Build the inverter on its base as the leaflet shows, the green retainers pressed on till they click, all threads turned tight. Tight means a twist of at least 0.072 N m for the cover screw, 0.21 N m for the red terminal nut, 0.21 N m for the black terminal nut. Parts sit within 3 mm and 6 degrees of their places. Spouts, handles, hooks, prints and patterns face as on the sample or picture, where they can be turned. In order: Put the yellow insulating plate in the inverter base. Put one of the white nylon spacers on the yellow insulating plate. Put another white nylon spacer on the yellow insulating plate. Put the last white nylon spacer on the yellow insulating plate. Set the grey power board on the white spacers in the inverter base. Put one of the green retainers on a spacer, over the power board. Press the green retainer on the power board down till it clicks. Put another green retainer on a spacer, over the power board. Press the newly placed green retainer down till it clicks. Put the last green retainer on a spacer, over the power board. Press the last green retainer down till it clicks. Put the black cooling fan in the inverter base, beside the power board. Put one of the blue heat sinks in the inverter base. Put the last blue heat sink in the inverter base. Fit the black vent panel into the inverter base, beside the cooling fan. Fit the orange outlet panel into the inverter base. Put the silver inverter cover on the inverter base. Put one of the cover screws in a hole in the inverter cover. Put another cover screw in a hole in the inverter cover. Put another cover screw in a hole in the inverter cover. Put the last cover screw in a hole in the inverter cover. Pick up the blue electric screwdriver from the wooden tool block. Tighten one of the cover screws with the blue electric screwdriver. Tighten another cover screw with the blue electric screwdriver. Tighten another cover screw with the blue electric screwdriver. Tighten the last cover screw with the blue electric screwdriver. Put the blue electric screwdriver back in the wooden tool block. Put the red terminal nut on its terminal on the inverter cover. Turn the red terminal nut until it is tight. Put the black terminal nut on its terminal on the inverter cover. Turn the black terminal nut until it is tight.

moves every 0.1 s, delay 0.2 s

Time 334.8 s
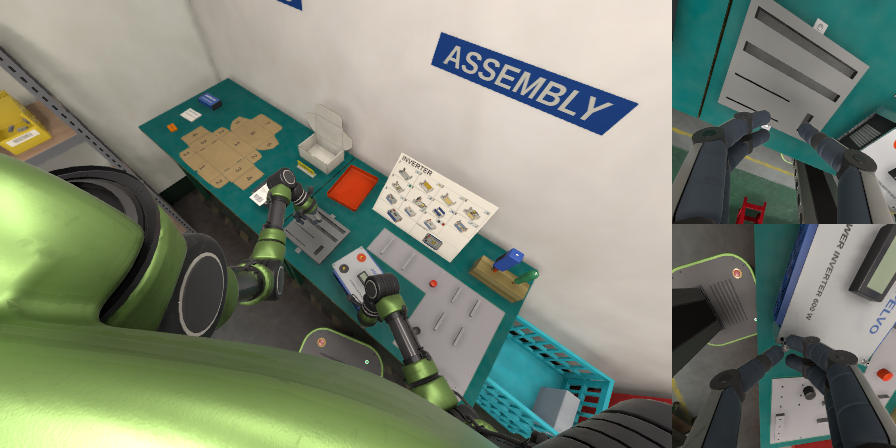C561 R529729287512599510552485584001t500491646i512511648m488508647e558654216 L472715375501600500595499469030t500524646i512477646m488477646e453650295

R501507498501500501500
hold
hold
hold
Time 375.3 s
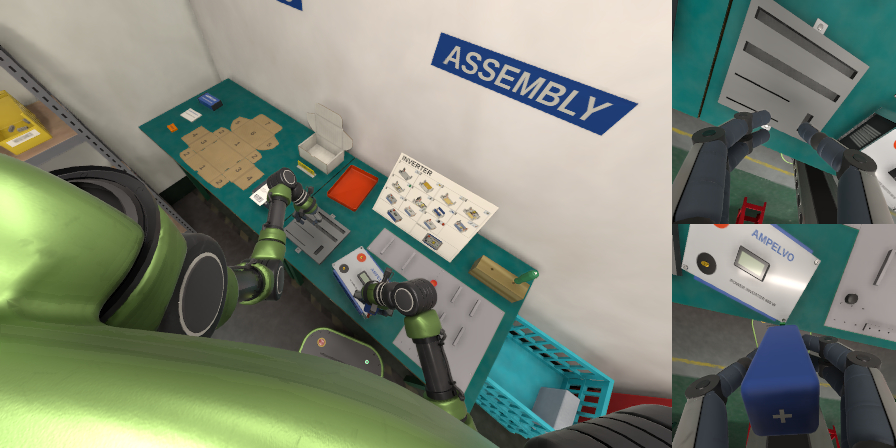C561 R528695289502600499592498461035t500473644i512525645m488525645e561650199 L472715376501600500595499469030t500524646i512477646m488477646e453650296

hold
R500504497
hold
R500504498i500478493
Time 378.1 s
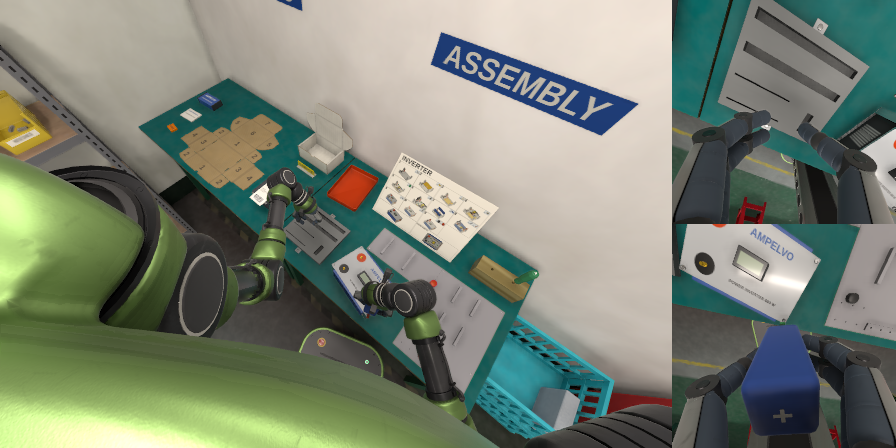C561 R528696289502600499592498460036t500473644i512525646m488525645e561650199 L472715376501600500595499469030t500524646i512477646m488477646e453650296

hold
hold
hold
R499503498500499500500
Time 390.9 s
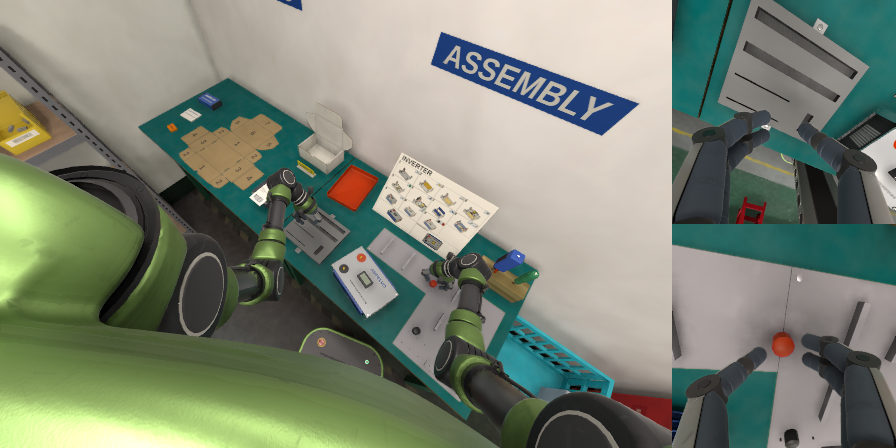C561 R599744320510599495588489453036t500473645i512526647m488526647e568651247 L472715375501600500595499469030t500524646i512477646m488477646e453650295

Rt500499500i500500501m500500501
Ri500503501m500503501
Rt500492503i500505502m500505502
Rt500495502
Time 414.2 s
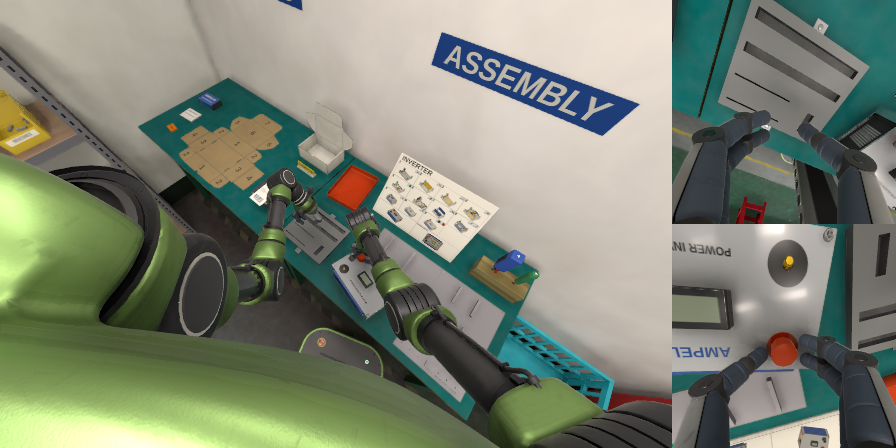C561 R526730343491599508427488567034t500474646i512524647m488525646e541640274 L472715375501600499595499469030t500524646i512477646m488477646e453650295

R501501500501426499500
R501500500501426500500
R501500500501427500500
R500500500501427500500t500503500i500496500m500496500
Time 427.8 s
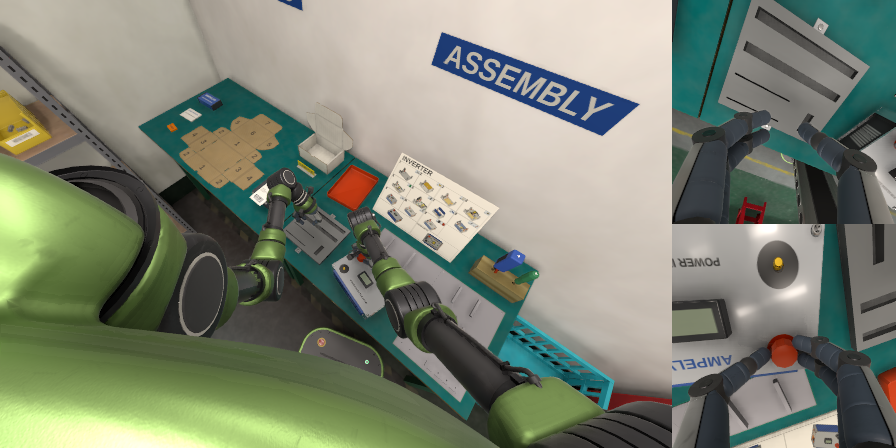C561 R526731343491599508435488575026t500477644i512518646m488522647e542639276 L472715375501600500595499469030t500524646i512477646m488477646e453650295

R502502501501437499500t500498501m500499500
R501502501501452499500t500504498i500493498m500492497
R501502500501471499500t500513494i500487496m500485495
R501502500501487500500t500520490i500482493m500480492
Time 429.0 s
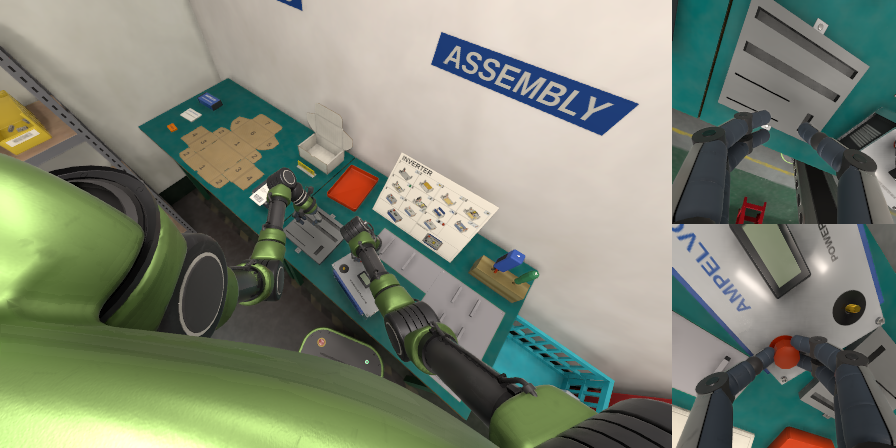C561 R527731343489599499401489495017t500483644i512516646m488518646e542645265 L472715375501600500595499469030t500524646i512477646m488477646e453650295

R500500499500554500500
R500500499500556500500
R500500499500551500500
R501500499500543500500
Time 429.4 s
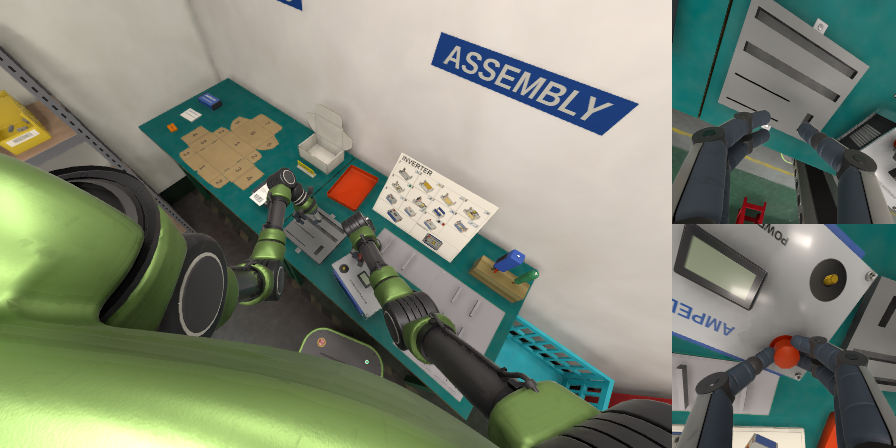C561 R526731343490599505411489545017t500483644i512516646m488518646e541642270 L472715375501600500595499469030t500524646i512477646m488477646e453650295

R501500500500535500500
R501500500500528500500
R501500500500528501500
R501500500500530501500
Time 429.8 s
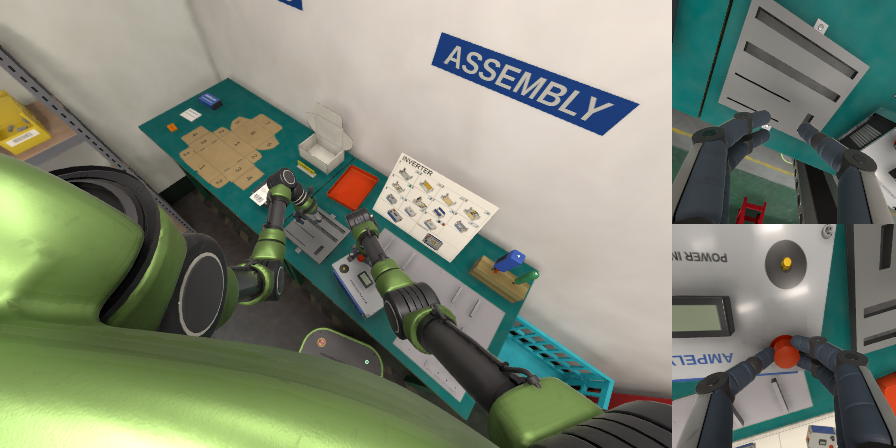C561 R526731342494599509442489581017t500483644i512516646m488518646e541639275 L472715375501600500595499469030t500524646i512477646m488477646e453650295

R501500500500533501500
R501500500500534500500
R502500500500534500500
R502500499500535500500
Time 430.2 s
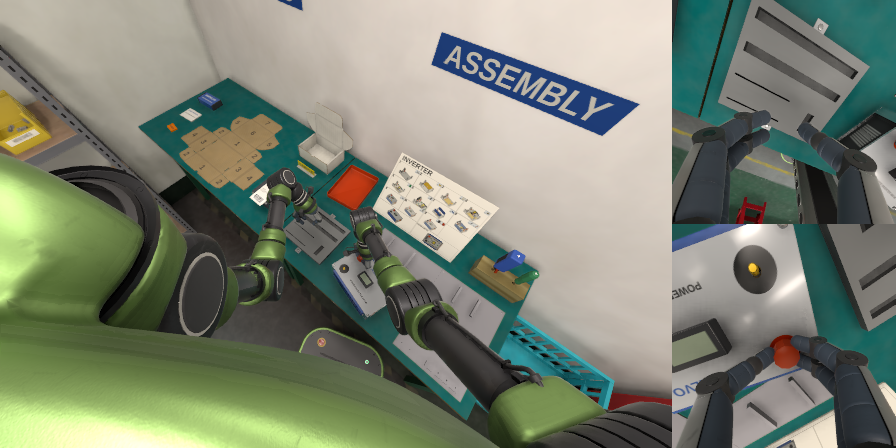C561 R526731342497599510472489595017t500483644i512516646m488518646e542638277 L472715375501600500595499469030t500524646i512477646m488477646e453650295

R502500499501535500500
R502500499501535500500
R502500499501535501500
R502500499500535501500
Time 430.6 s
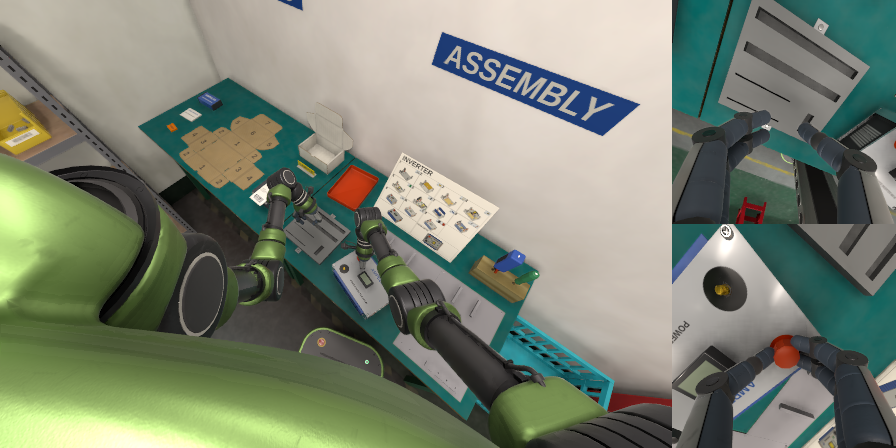C561 R526731342502599511510489599017t500483644i512516646m488518646e544638277 L472715375501600499595499469030t500524646i512477646m488477646e454650295

R502500499500535501500
R502500499500535500500
R502500499500534500500
R502500499500534500500
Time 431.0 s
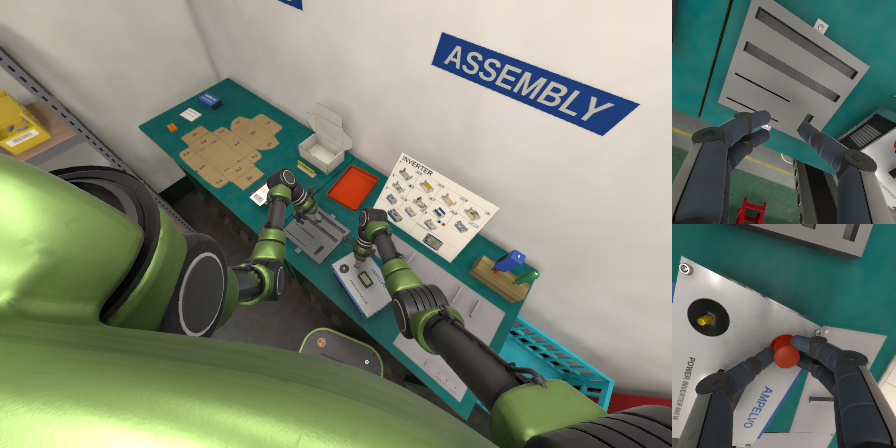C561 R526731343505599510547489588017t500483644i512516646m488518646e546640274 L472715375501600499595499469030t500524646i512477646m488477646e453650295

R502500499501535500500
R503500499501535500500
R503500499501535500500
R503500499500535500500
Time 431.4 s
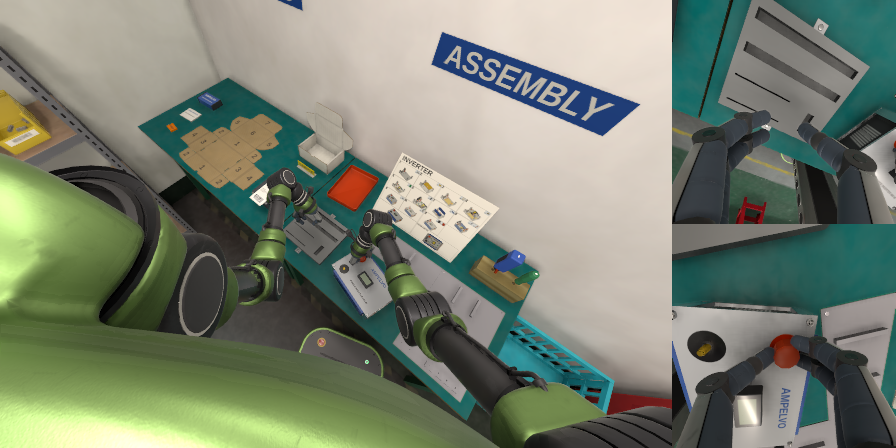C561 R525731343509599507576489564017t500483644i512516646m488518646e548642271 L472715375501600499595499469030t500524646i512477646m488477646e453650294

R502500498500535500500
R502500498500535500500
R502500498500535500500
R502500498500535500500
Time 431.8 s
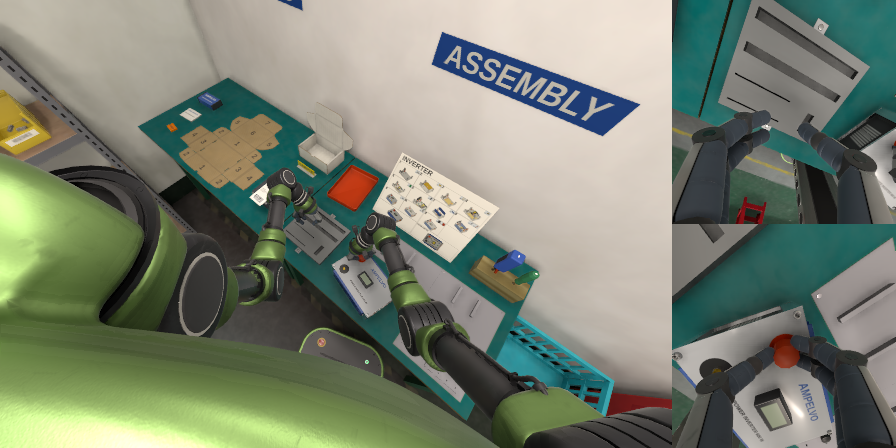C561 R525731343511599503595489530017t500483644i512516646m488518646e549645266 L472715375501600499595499469030t500524646i512477646m488477646e453650294

R502500498500535500500
R502500498501534500500
R502500498501534500500
R502500498500534500500
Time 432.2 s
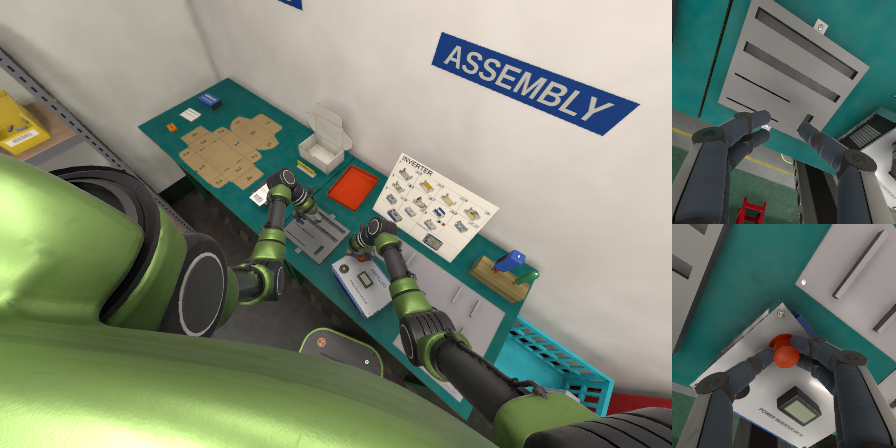C561 R525731343511599498599489491017t500483644i512515646m488518646e550647261 L472715375501600499595499469030t500524646i512477646m488477646e453650294

R502500498500529499500
R502500498500522499500
R501499499500499500500t500518492i500487494m500480491
hold
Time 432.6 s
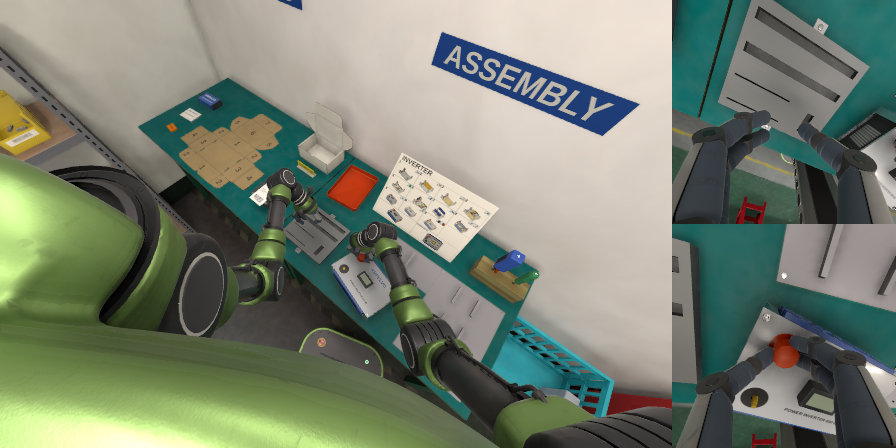C561 R525731344510599495590489458016t500483644i512514646m488518646e550649257 L472715375501600499595499469030t500524646i512477646m488477646e453650295

hold
hold
hold
Rt500517494i500489496m500482493
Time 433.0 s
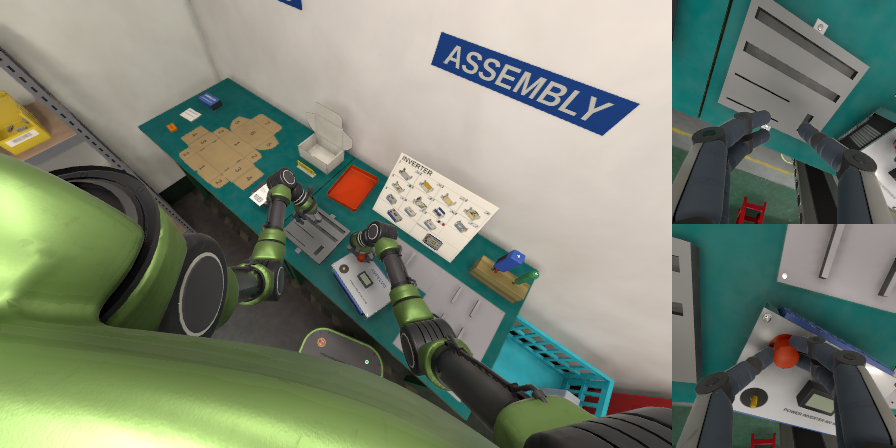C561 R525731344510599495592489462016t500483644i512514646m488518646e550648257 L472715375501600499595499469030t500524646i512477646m488477646e453650295

Rt500508497i500495498m500491497
Rt500499500i500501500m500501500
Rt500498500i500502500m500502500
Rt500497500i500503500m500503500
Rt500496500i500503500m500503500
Rt500493501i500509500m500506500
Rt500491501i500509500m500505500
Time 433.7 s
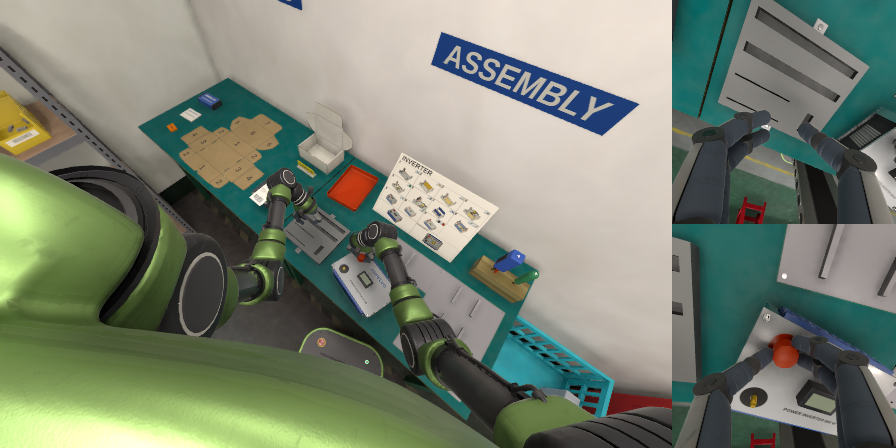C561 R526731344510599495592489462022t500480644i512517646m488521647e550648258 L472715375501600500595499469030t500524646i512477646m488477646e453650295

Rt500490502i500506500
Rt500491502
Rt500492502
R500494498t500493502
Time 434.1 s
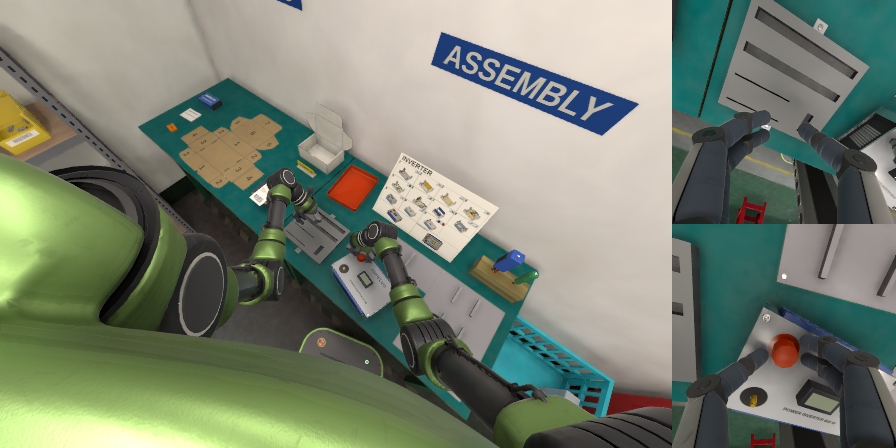C561 R526731344510599495592489462035t500474644i512525646m488526647e550648258 L472715375501600500595499469030t500524646i512477646m488477646e453650295

R500485498t500491502i500503501m500503500
R505480492500497500500t500493501
R512480482500492500500t500502499i500503500
R522486468500486500500t500505499
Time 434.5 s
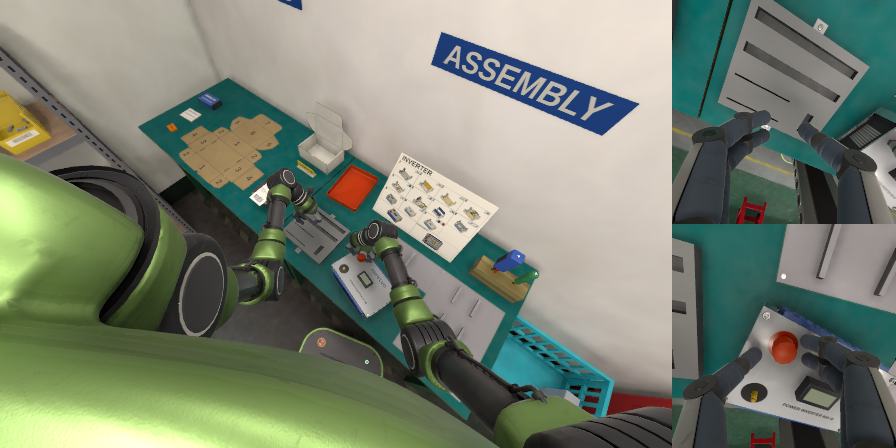C561 R526728343510599495592489462044t500465647i512527647m488527647e550649257 L472715375501600499595499469030t500524646i512477646m488477646e453650295

R531491456500480500500
R538495448500476500500
R540497443500474500500
R541498442500473500500t500501500
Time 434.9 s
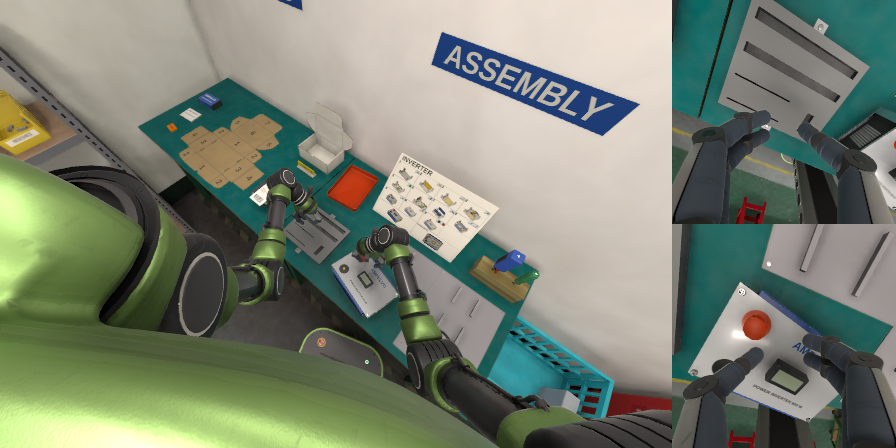C561 R533724333510599497597489478043t500469646i512529646m488529647e553652248 L472715375501600499595499469030t500524646i512477646m488477646e453650295

R541498441500473499500
R542500442500473499500
R542502442500473499500
R541509442499473499500
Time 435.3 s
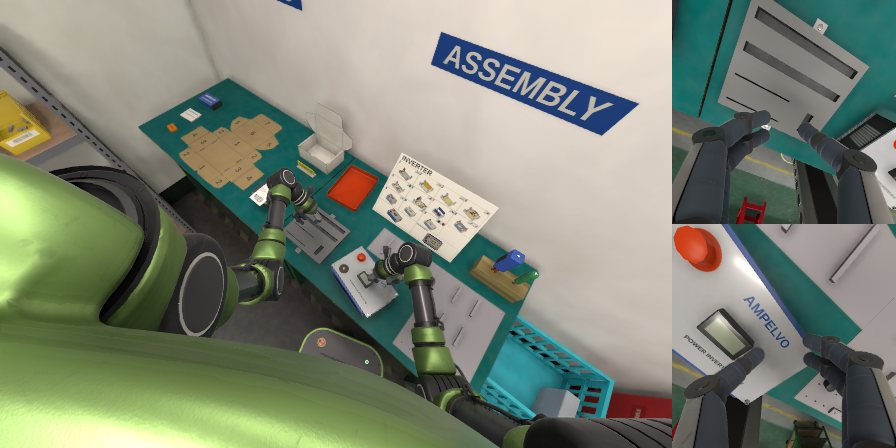C561 R546723314511599501599489508042t500470646i512529646m488529647e555654231 L472715375501600499595499469030t500524646i512477646m488477646e453650295

R540517444499474499500
R538525446499475499500
R537531448500476499500
R534532452500478499500
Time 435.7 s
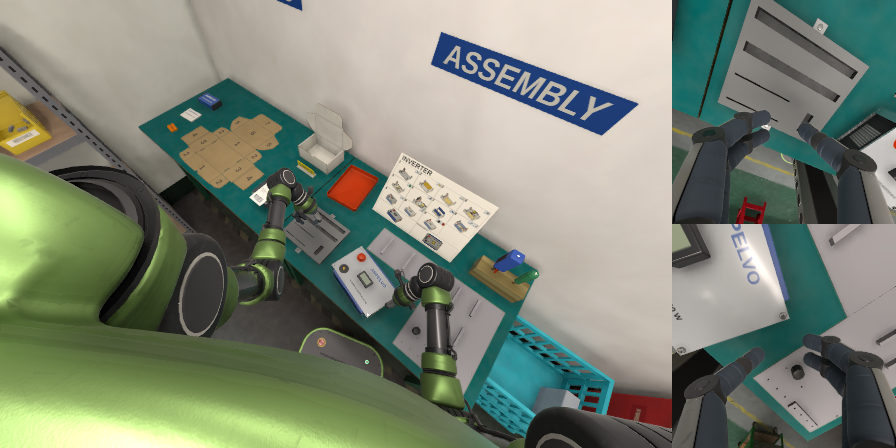C561 R560727296510599505592489538042t500470646i512529646m488529647e554654218 L472715375501600500595499469030t500524646i512477646m488477646e453650295

R530530457500480499500
R525525465499484499500
R519519474499488499500
R512512483499493499500
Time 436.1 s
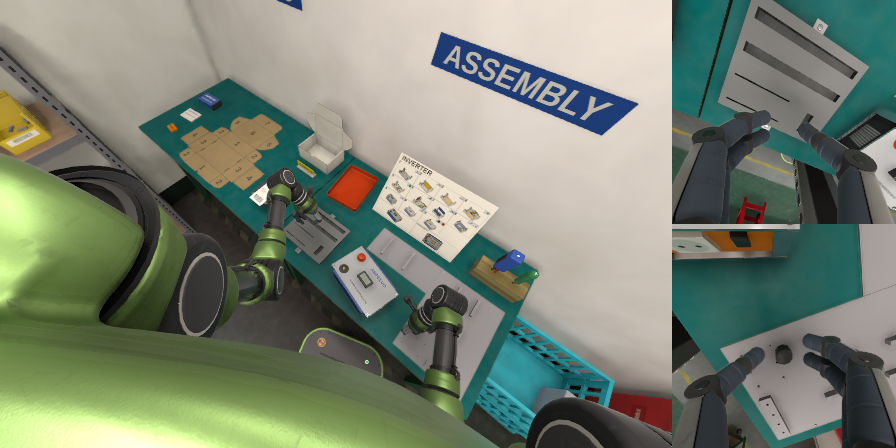C561 R571737281508599508580489559042t500470646i512529646m488529647e549653211 L472715376501600500595499469030t500524646i512477646m488477646e453650295

hold
hold
hold
hold
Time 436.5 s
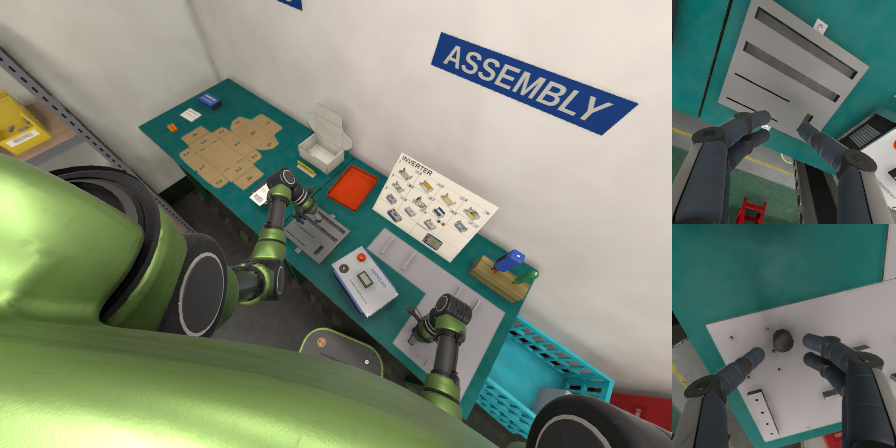C561 R575741275508599508574489566042t500470646i512529646m488529647e547653210 L472715376501600500595499469030t500524646i512477646m488477646e453650295

hold
hold
R500500500
hold
R500500500
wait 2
R500506500
R500512500t500504500i500496500m500496500
R500516500t500506498i500496499m500495499
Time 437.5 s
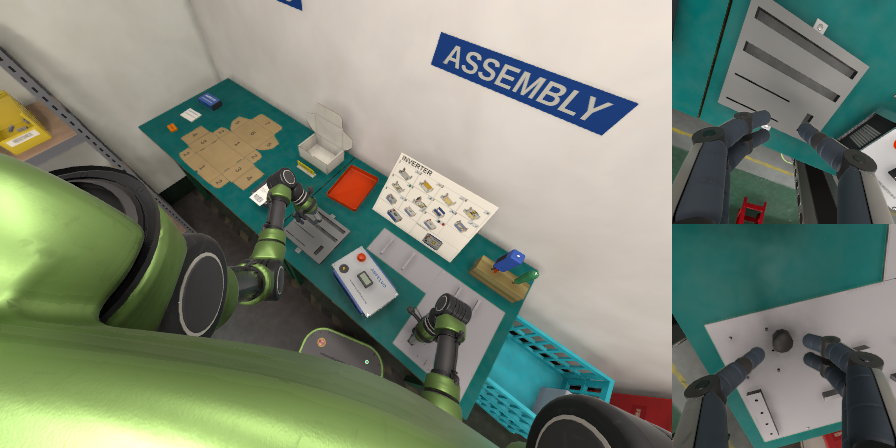C561 R575741275508599507574489566042t500470646i512529646m488529647e547653210 L472715376501600500595499469030t500524646i512477646m488477646e453650295

R500516499500499500500t500503500i500497500m500497500
R500514499t500507498i500496499m500495499
R500511499t500513497i500491498m500490498
Rt500501500i500499500m500498500
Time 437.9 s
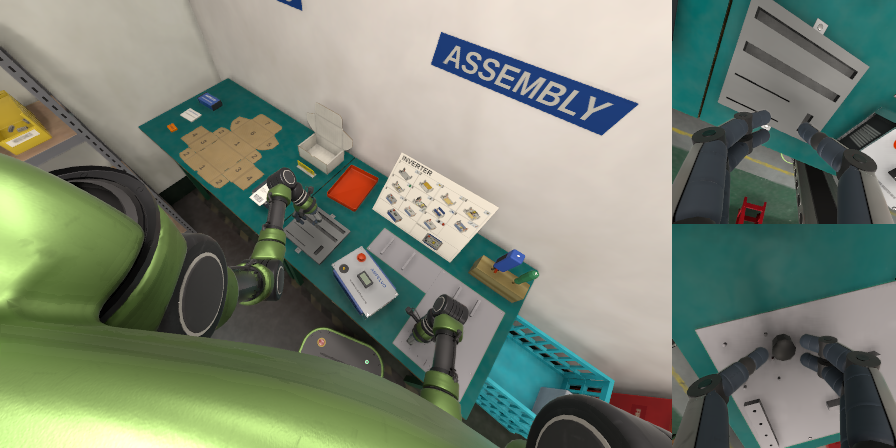C561 R575746276508599507574489566034t500474645i512525646m488525646e548653212 L472715376501600500595499469030t500524646i512477646m488477646e453650295

R500503499t500495502i500502501m500503501
Rt500491503i500504502m500505502
Rm500503501
Rt500503501i500496500m500495500
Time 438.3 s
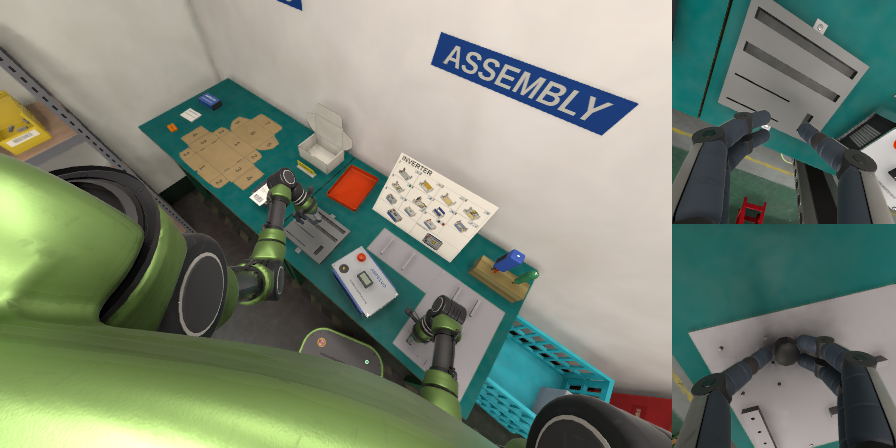C561 R575748276508599507574489567028t500478644i512523646m488523646e549653213 L472715376501600500595499469030t500524646i512477646m488477646e453650295

Ri500495500
Rt500504501i500495500m500494500
Rt500505500i500495500m500495500
Rt500501500i500495500m500494500
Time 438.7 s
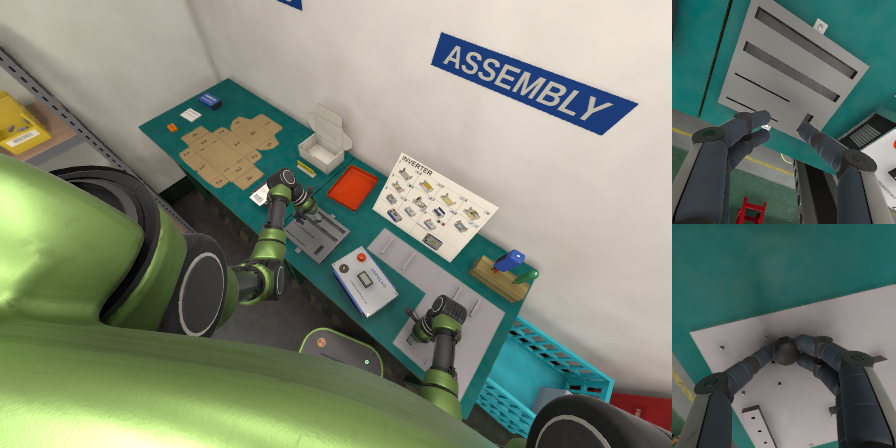C561 R575748276508599507574489567024t500480645i512521647m488520647e549653213 L472715376501600500595499469030t500524646i512477646m488477646e453650295

Rt500504499i500497499m500496499
Rt500513495i500490496m500490496
Rt500522490i500485493m500485493
Rt500524489i500483493m500484493
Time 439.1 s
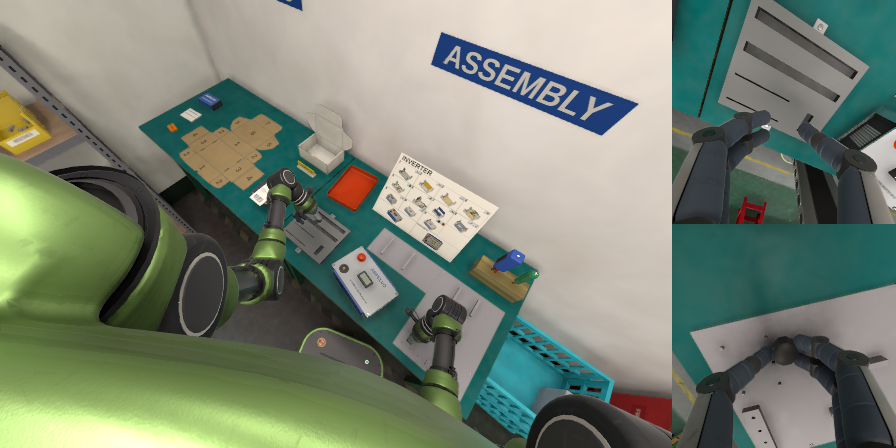C561 R575748276508599507574489567020t500480646i512519647m488517647e549653213 L472715376501600500595499469030t500524646i512477646m488477646e453650296

Ri500483493m500484493
Rt500516494i500487496m500488496
Rt500515494m500489496
hold
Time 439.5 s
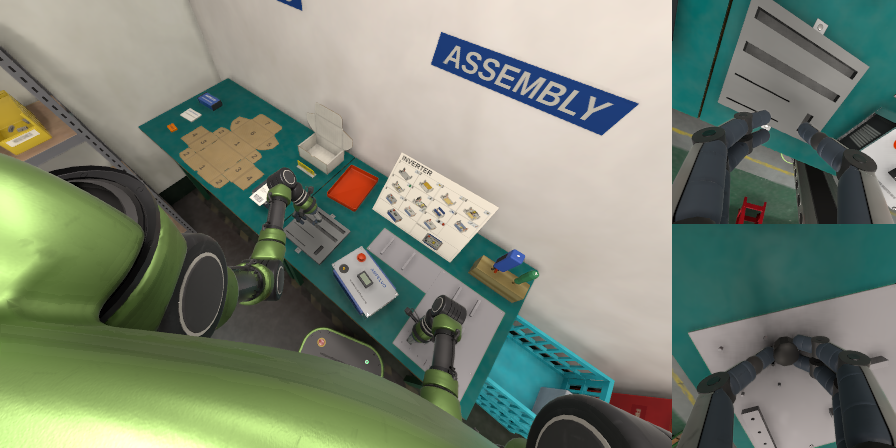C561 R575748276508599507574489567017t500483644i512518646m488516646e549653213 L472715376501600500595499469030t500524646i512477646m488477646e453650295

hold
R500496499
R498492500
R494487504
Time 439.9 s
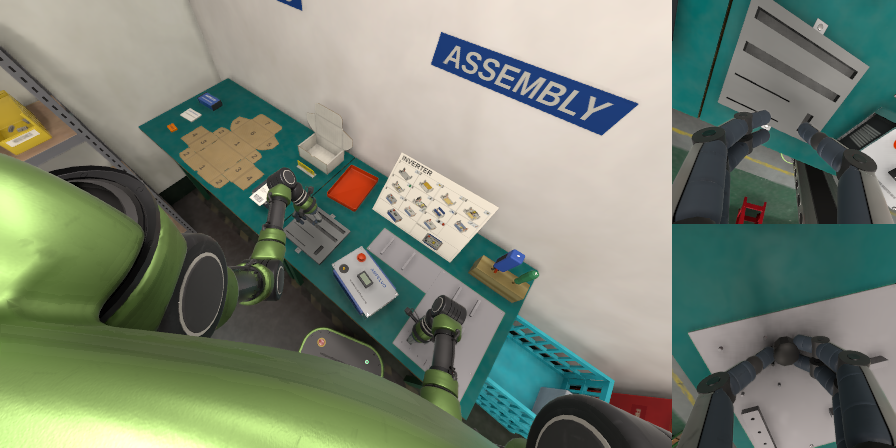C561 R575748276508599507574489567018t500483644i512518646m488516646e549653213 L472715376501600500595499469030t500524646i512477646m488477646e453650295

R489483508
R481478515
R473473521
R466467528
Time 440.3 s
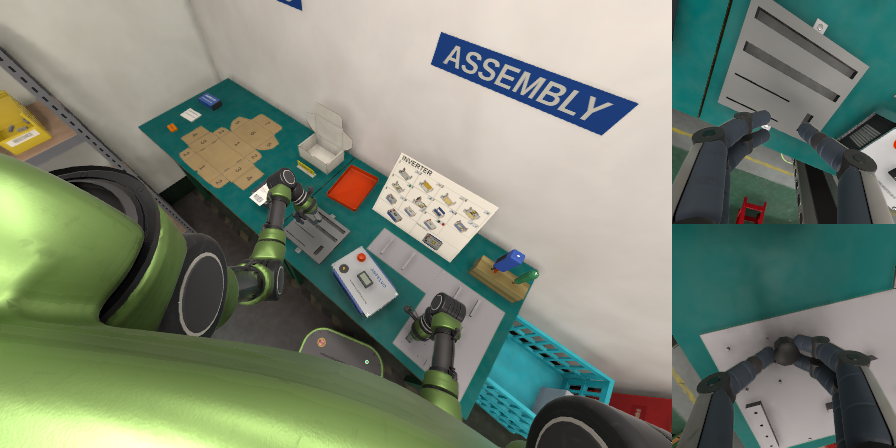C561 R572744277509599507574489566018t500483644i512519646m488516646e549653212 L472715376501600500595499469030t500524646i512477646m488477646e453650295

R461462532t500516494i500486495m500488495
R457461534501500501500t500518493i500484494m500486495
R454464535t500520491i500482493m500484493
R452472538t500521490m500483493
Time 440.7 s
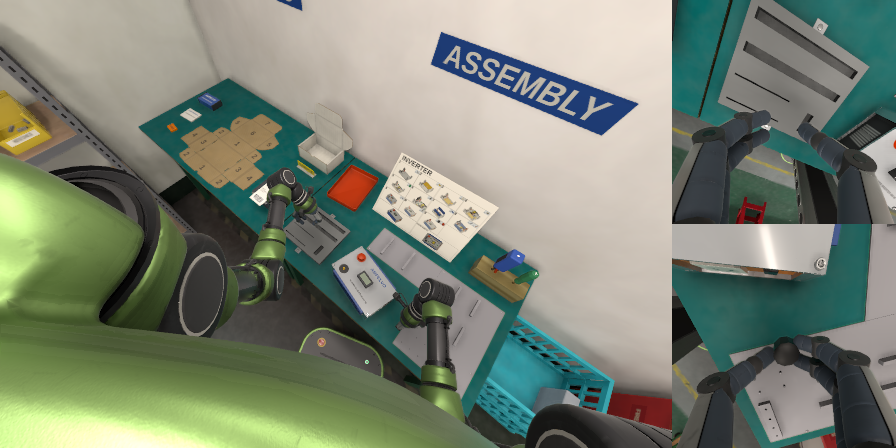C561 R561733287509599507574488567017t500483644i512518646m488516646e552653212 L472715376501600500595499469030t500524646i512477646m488477646e453650295

R449480540
R447489542t500521491i500481493
R446495543
R446500543
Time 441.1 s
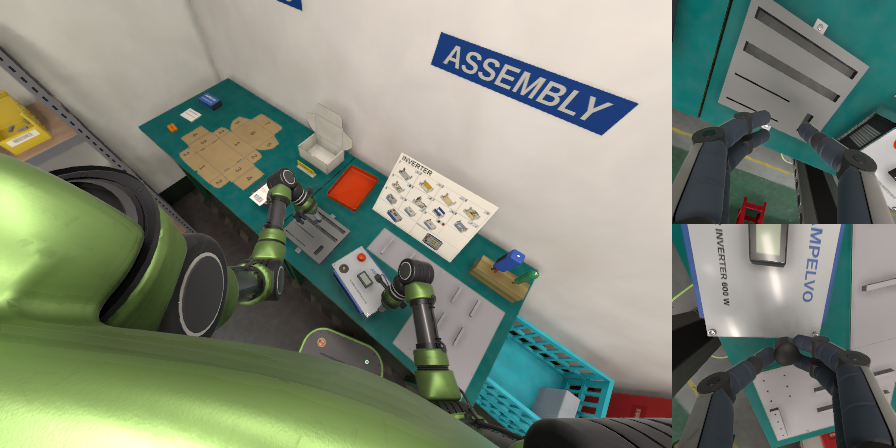C561 R545724300509599508574488566017t500483644i512518646m488516646e555654220 L472715376501600500595499469030t500524646i512477646m488477646e453650295

R446502543
R447504542
R448505541
R452505537
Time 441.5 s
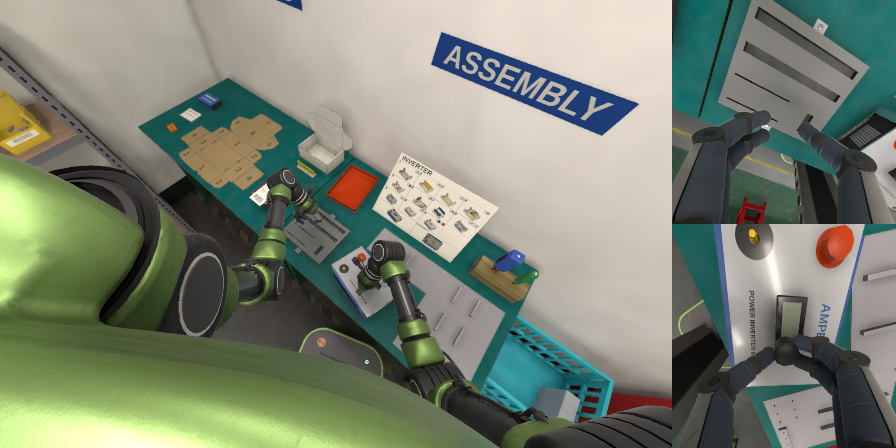C561 R527724315509599508574488566017t500483644i512518646m488516646e553654236 L472715375501600500595499469030t500524646i512477646m488477646e453650295

R458504533
R468503525
R477502518
R487501510
